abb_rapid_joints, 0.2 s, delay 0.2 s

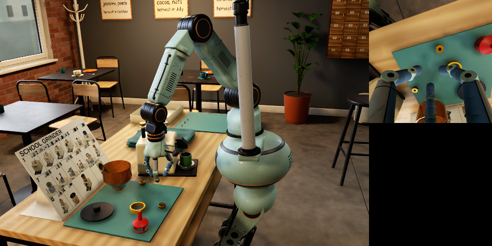R joints -55 30 116 -8 32 18, 247 365 126, 0 -1 -100, 71 70 -1, 39, tips 0 -28 146, 24 13 146, -24 14 147. Torso joints 313. Base. Camera -233 1433 738, 31 -89 -33, -95 -31 -3
MoveAbsJ [-55.3,30.5,115.6,-8.4,31.9,17.8], vmax, fine, tool0;
g_MoveTo 39.1;
Set_thumb [0.0,-27.9,146.3];
Set_index [23.5,13.2,146.2];
Set_middle [-24.2,13.6,146.7];
Set_torso [313.3];
Set_base [0.0,0.0,0.0];

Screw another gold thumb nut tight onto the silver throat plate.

MoveAbsJ [-59.5,39.8,112.1,-9.8,26.0,11.1], vmax, fine, tool0;
Set_thumb [0.0,-27.1,146.3];
Set_index [23.7,13.5,146.3];
Set_middle [-24.3,13.6,146.6];
